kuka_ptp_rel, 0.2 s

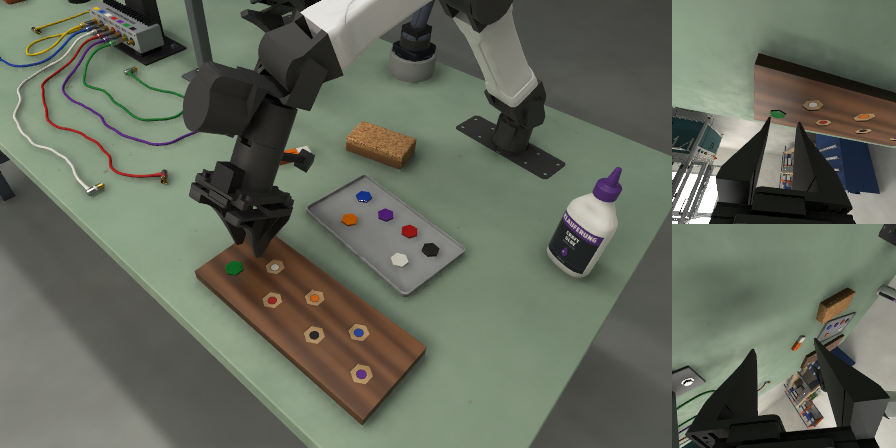R joints 36 -25 137 32 70 23, 228 -89 99, 26 60 -76, -39 78 48, 75. L joints 9 38 74 37 101 17, 577 235 49, 53 10 -84, -19 98 0, 34. Camera 783 636 545, -46 -52 -72, -75 66 2

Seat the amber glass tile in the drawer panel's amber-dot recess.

L: PTP_REL {A1 0.85, A2 -7.53, A3 11.52, A4 -3.74, A5 3.16, A6 4.84}
